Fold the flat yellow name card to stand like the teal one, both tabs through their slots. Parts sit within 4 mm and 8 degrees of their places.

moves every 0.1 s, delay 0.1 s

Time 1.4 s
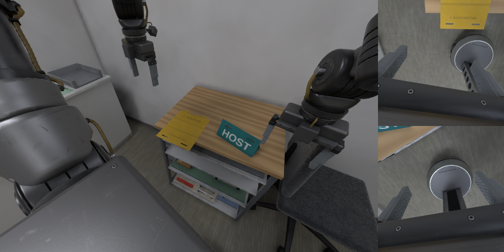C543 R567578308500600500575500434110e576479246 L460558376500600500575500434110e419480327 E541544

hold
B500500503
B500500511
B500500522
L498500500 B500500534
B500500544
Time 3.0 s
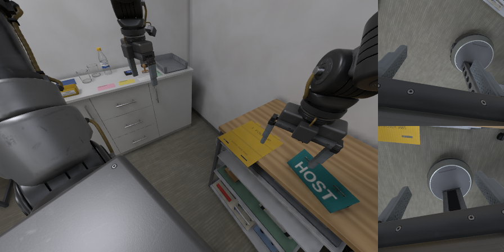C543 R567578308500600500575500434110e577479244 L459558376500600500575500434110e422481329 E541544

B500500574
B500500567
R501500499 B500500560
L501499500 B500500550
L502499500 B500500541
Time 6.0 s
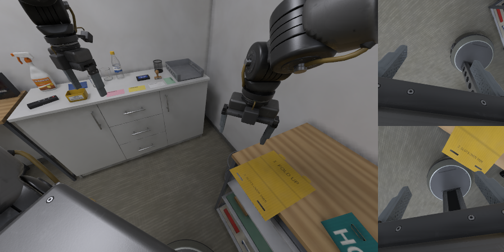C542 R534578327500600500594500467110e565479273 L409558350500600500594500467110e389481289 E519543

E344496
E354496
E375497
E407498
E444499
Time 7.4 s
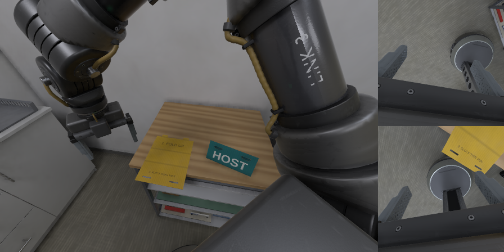C541 R447579316500600500585500553110e508479307 L350558233500600500585500553110e385481180 E468542

L499502499503498498500
L499503498505498497500
L498505498506497496500
L498507498508496494500
L498509499509496493500
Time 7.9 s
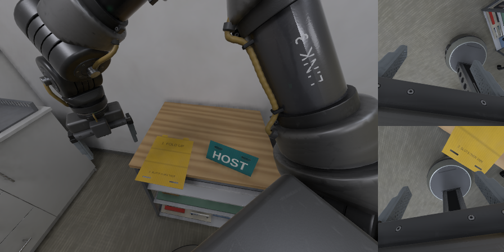C541 R447579316500600500585500553110e508479307 L349560233504600506583493555110e383484176 E468542

L498510499511495492500e489522475
L498512500512495491500e488526474
L499513502514495489500e486532472
L500515505515495488500e483538472
L501516507516495487500e482543473
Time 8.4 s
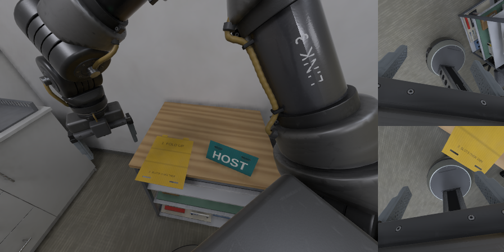C541 R447578316500600500585500553110e508479307 L349565233518595527575469558110e377495164 E468542

L502517511517496486500e482548475
L504518515517497484500
L506518521518497483500
L508517526518498482500
L511515531519500481500e481563496
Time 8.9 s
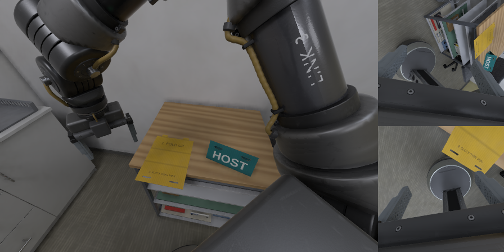C541 R447578316500600500585500553110e508479307 L350574240538576553560436549110e368519153 E468542

L514513535519502481500e482564504
L518510541519504480500e481566512
L522507547519506480500e482570523
L524506550518508481500e484565532
L525506555520510483500e485564542
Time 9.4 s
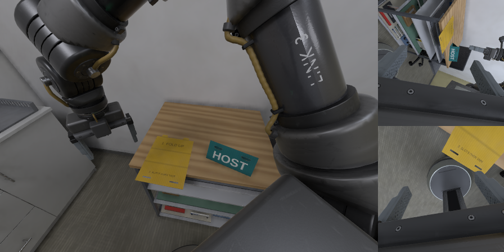C541 R447579316500600500585500553110e508479307 L358579258561541568536409522110e359550156 E468542

L526512559522512486500e488559551
L529519563524513490500e490554560
L534522568525514494500e493545569
L542521570524514498500e496536576
L551518571524515501500e500525581
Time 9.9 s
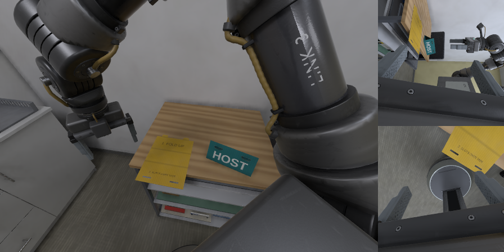C541 R447579316500600500585500553110e508479307 L373586288580503560518404480110e353578182 E468542

L559514569523515504500e504515585
L564511566522516506500e509503587
L568508561522516509500e514494585
L569507555521516511500e518485583
L568505548521515513500e523480577
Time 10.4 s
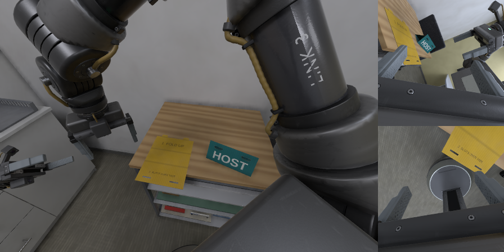C541 R447579316500600500585500553110e508479307 L399592317592491537515418445110e356583223 E468542

L566504541521515515500e527473571
L562504535521516516500e530467566
L556504529520516517500e532463560
L549504525519515518500
L543503521519515518500
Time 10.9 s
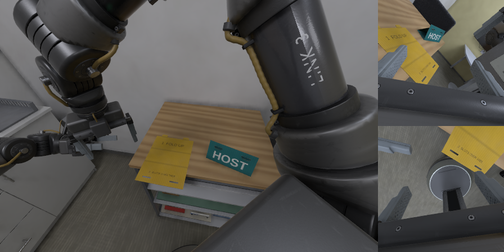C541 R447578316500600500585500553110e508479306 L432594337599509508511449415110e369570258 E468542

L536502518519515519500
L530501515518514518500
L524500513517513517500
L519499511516513516500
L514498511515513515500
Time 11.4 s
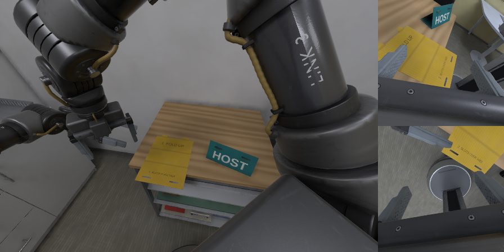C541 R447578316500600500585500553110e508479307 L446595345594534493501476403110e387552276 E468542

L511497510513511514500
L509497508511510512500
L506496507509508510500
L504497506507507508500
L502497504506505506500
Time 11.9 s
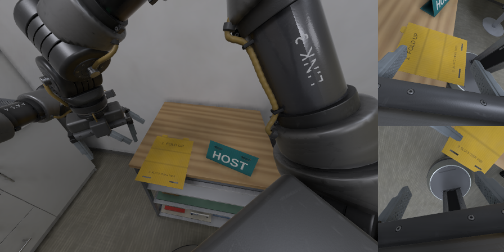C541 R447578316500600500585500553110e508479307 L451594350581557485485496401110e400540284 E468542

L502498503504504504500
hold
hold
hold
R502500504500510500495 L500498500500500500495
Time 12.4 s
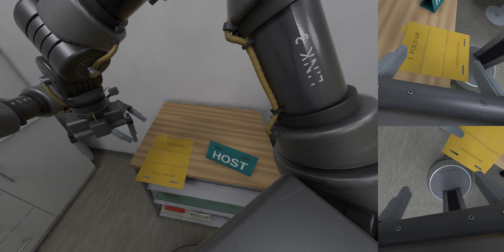C541 R447578316500600500585500553110e508479307 L452593351577561484480500402110e404537285 E468542

R504501508500522500484 L500497499500500500484
R508502515500537500500e508508523 L500495500
R510503521501547500478e510511529 L500496500500500500489
R513504526501554500500e512511529 L500501500
R514505528501555500490 L500508500500500500490
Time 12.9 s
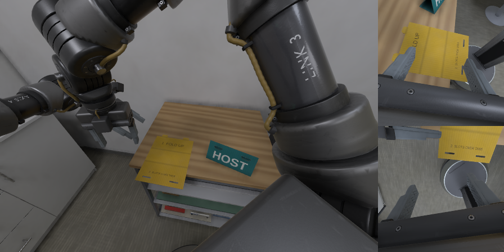C541 R450579323500600501600500504084e511482314 L452591351577561485480500402084e404536285 E468542

R515505529502555500500 L500512499
R514505529502554501489 L500512500500500500490
R514506529503555501500 L500511500
R514507529503555501490 L500512500500500500490
R514508530504555501500 L500512500
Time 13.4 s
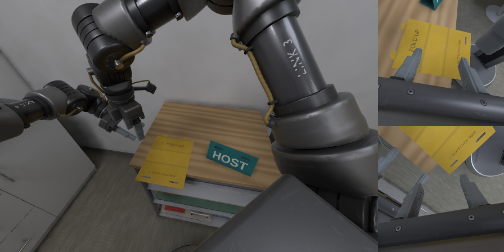C541 R457582336501600503564502424057e516487325 L452597351577561485480500402057e404539286 E468542

R514508529504555502490e510511517 L500512500500500500489
R514509529504555503500e510511517 L500511500
R514510529504555504490e510512517 L501512500500499500490
R515511529504556504500 L500512500
R514512528504555504489 L500512500500500500490
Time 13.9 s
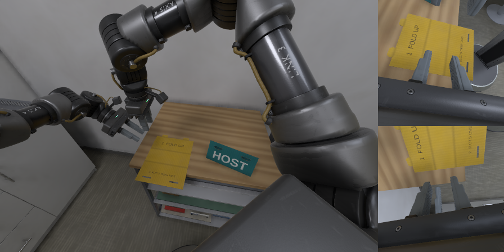C541 R463587351501600508479508403033e521493334 L452603351578561485481500402032e404543286 E468542

R513513527504555505500 L499512500
R513514527504554505490 L500512499500500501490
R513515526504554506500 L500512499
R513516526504555506488e507518515 L500512499500500500488
R512518524504555507500e507518514 L500512500
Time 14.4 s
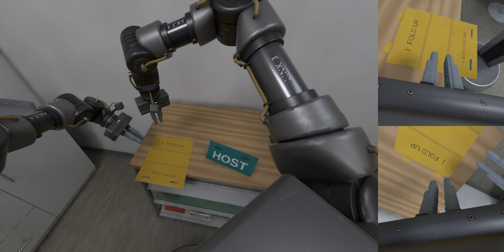C541 R470593364502599512410507457005e526502343 L452608350577562485481500402006e405546287 E468542

R511519524504555507500 L500512500
R511521522504554508500 L500511500
R510522521504554508500 L500512500
R510525519503554508500 L500512500
R508527517503554509500e505525513 L500512500
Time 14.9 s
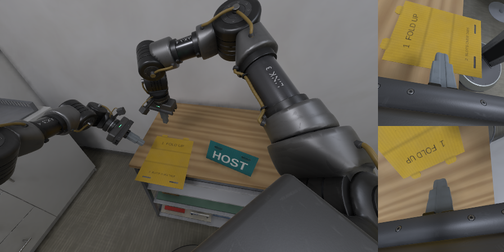C541 R475603375503599516411495545000e529512351 L452614351577562485481500402000e406550287 E468542

R507528514503555509500 L500512500
R506529512503555509500 L500512500
R505529509502554509500 L500511500
R503528507502552509500 L500511500
R502524504501543508500 L500509500
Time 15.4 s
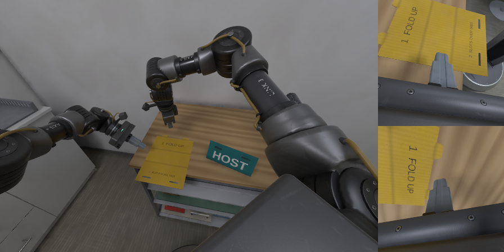C541 R478617381504598517481484597000e531525357 L452620351577562485481500402000e407554288 E468542

R501520502501531506500e500515504 L500507500
R501514501501517503500e500509502 L500505500
R500510500 L500504499
hold
hold
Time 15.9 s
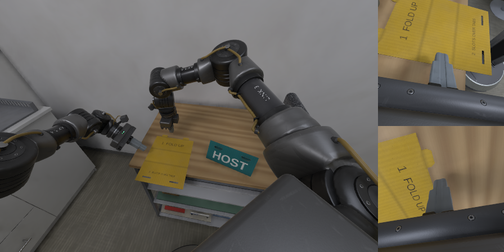C541 R479625382504598517519483597000e531533359 L452623351577562485481500402000e408557288 E468542

R500500499
hold
hold
hold
R500504500 L502506500
R500509500 L504512500
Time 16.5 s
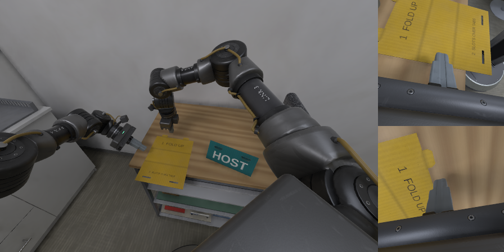C541 R479625381504598517519483597000e531534359 L452623351577562485481500402000e408557288 E468542

R500514499 L506516499
R500516499 L506516499
R500514499 L504514499
R500511499 L503511499
R500507499 L501508500
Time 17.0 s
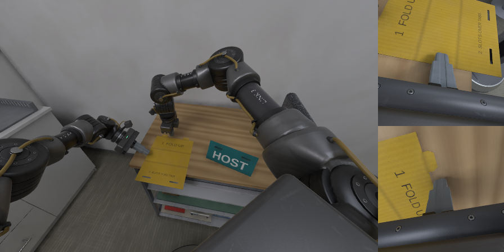C541 R479631381504598517519483597000e530538359 L454630350577561485481500402000e410562289 E468542

R500505500 L501507500
R500503500 L500506500
R500503500 L500508499
hold
hold
